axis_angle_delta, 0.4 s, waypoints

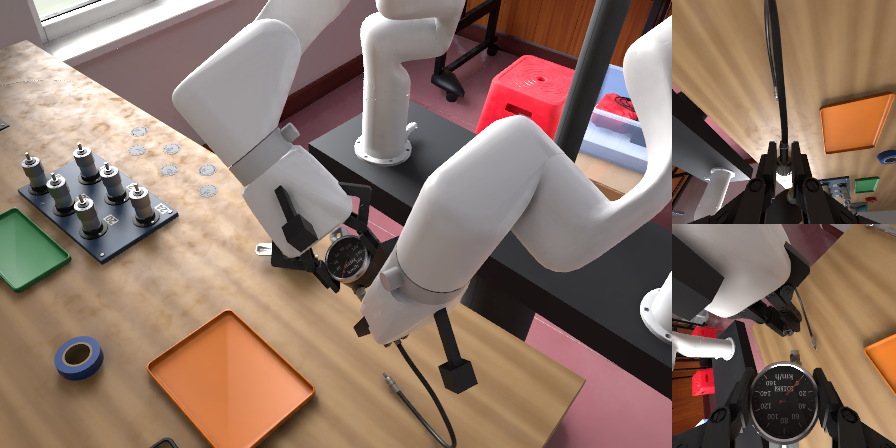R 524 14 198, -19 70 -69, 74 -35 -57, 58. L 539 104 166, -9 -29 -95, 96 -28 -1, 15. Camera 881 355 730, -51 -52 -69, -71 70 0

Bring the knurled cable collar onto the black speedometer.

right position: 0.5 1.8 2.7; rotation: -0.12 0.64 -0.76 17.4; gripper: 4.9
left position: 3.7 2.0 2.0; rotation: -0.44 0.01 -0.90 12.4; gripper: 0.0
